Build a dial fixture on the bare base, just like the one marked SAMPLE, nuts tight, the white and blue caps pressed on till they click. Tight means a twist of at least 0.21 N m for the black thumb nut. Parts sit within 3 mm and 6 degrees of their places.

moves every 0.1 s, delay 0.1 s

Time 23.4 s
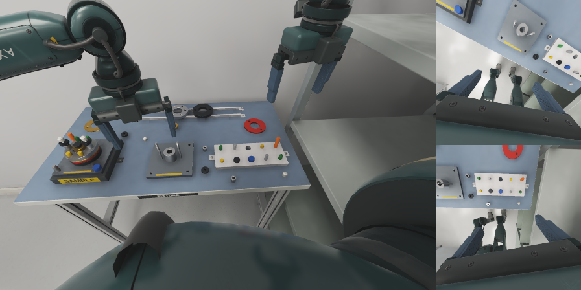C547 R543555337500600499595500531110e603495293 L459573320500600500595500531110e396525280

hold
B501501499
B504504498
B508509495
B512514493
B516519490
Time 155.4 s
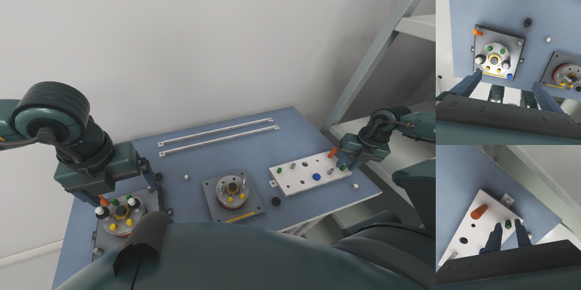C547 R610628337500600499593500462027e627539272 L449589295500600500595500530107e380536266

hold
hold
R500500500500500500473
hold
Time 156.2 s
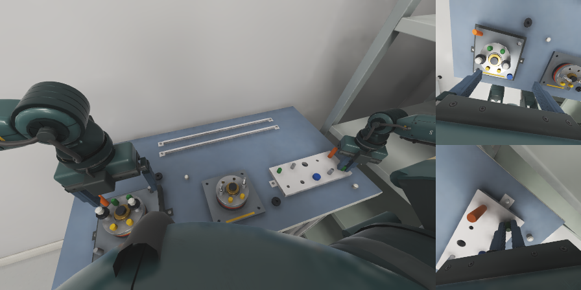C547 R610630337500600499592500462012e627540273 L449589295500600500595500530107e380536266

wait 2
R500486500
R498472499e503502487 Le500500501
R490461498500498500500e503503485
R478460496499497500500
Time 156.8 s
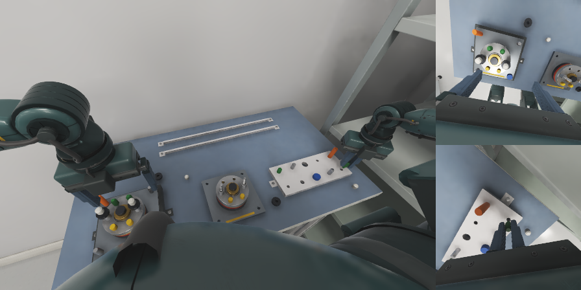C547 R610622337500600500593500462012e628540270 L449589295500600500595500530107e380536266

R465470495499495500500
R454482493499493500500
R448493492500492500500
R446498491500492501500
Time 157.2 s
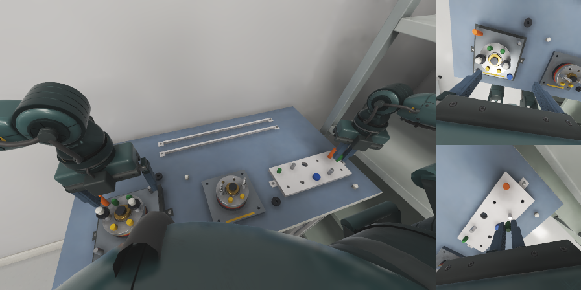C547 R594611335501600499595499470012e628540269 L449590295500600500595500530107e380536266

R447501491500492501500
R447501492500491501500
R447500492500491500500
R446500492499492500500
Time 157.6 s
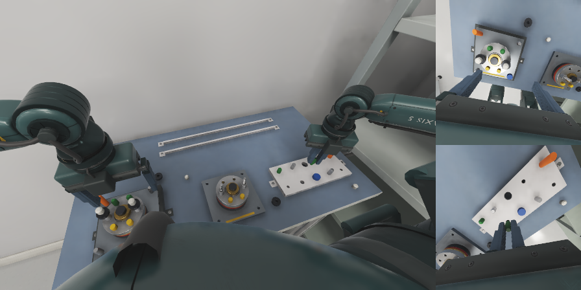C547 R572611331500600500598500482012e625540279 L449590295500600500595500530107e380536266

R447500492499492500500e481499540
R447500491500492501500e477498542
R447500491500492501500e473498541
R447500492500492500500e469501542
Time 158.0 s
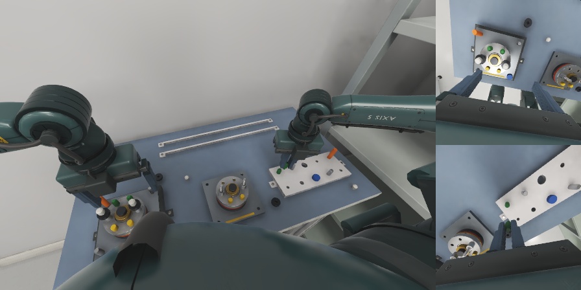C547 R550612328501600499600499494012e618540296 L449590295500600500595500530107e380536266

R446500492500492500500e464501542
R447501491500492501500e459501539
R449500492500492501500
R451501492500492501500
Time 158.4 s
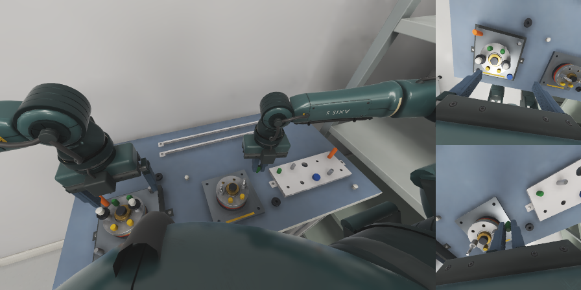C547 R528612325501600499600499505012e603541313 L449590295500600500595500530107e380536266

R462503494500494500500
R475507496500496500500
R487509498
R495509499
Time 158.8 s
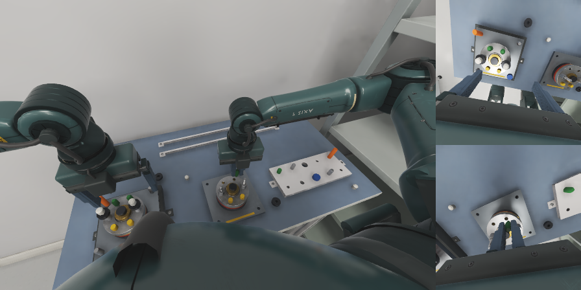C547 R513614322501600499599499513012e587542323 L449590295500600500595500530107e381536266

hold
hold
hold
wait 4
R500504500
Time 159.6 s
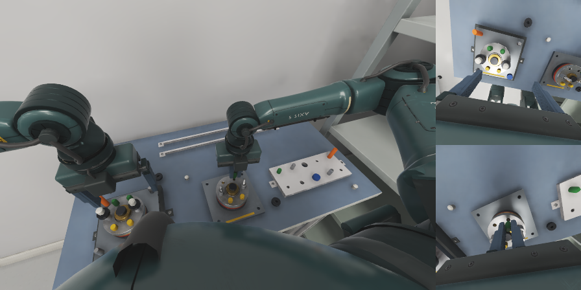C547 R513615322501600499599499513012e586544324 L449590295500600500595500530107e380536266

R500507500
R500509500
R500509501
R500509500
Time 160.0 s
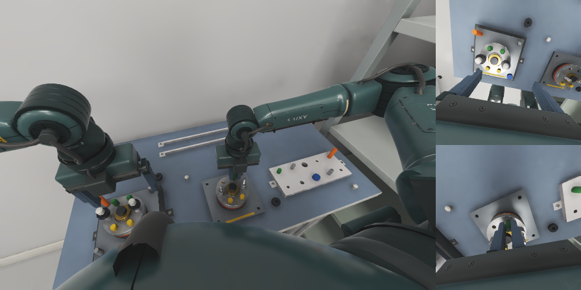C547 R513618322501600499599499513012e586545324 L449590295500600500595500530107e380536266

R500508500
R500505500
hold
hold
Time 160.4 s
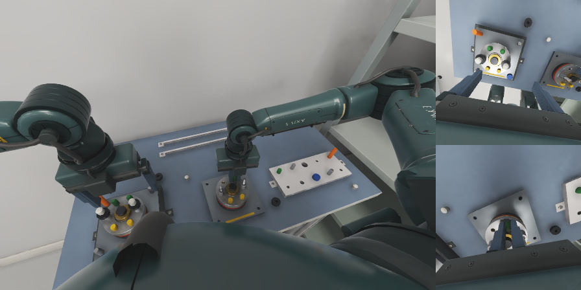C547 R513621322501600499599499513012e585546324 L449590295500600500595500530107e380536266

R500501500500500500514
R500501500500500500509
hold
hold
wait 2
